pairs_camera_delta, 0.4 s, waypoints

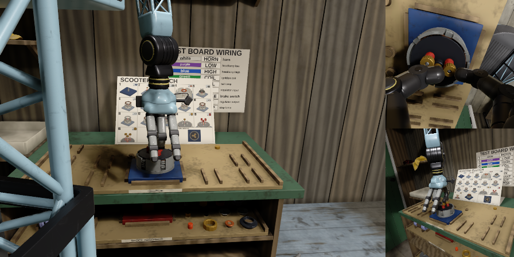R -105 51 865, -5 96 28, 27 29 -92, 14, tips 0 -20 159, 30 124 157, 0 17 161, -30 124 157. Camera 405, 4 -96 -28

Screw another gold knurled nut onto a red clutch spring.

position x=+0 y=+1 z=+0 rotation rx=-0.3 ry=+4.2 rz=+1.0 grip=-14 thumb thumb_x=+0 thumb_y=+2 thumb_z=-2 index index_x=+0 index_y=-7 index_z=+6 middle middle_x=+0 middle_y=-6 middle_z=-4 ring ring_x=+0 ring_y=-7 ring_z=+6
